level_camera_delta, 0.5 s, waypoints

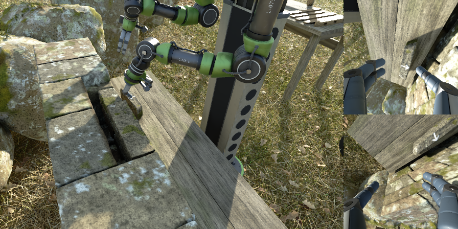R -208 461 1030, -30 95 -2, -2 -2 -100, 93, tips 0 -56 145, 12 55 147, -12 54 147. L -117 563 801, 2 91 42, -81 26 -52, 65, tips 0 42 146, 12 -41 146, -12 -41 147. Base. Camera 1389, 3 65 76, 100 -5 0

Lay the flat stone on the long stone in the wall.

R500500500t500500500i500500500m500501499 L454585567500500500501t500500500i500499500m500500500 B500500500
